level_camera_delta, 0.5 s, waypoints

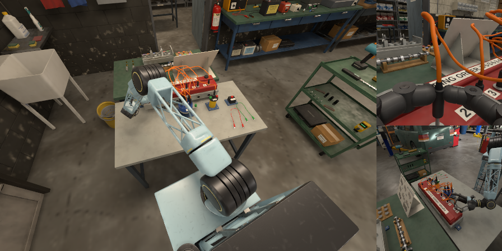R -298 761 923, 37 5 93, 93 1 -38, 7, tips 0 -16 156, 30 95 176, 0 14 159, -30 95 177. Base. Camera 973, 0 81 59, 100 0 0

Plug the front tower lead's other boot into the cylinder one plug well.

R500514500501500499493t500516491i500500500m500472480r500500500 B500500499
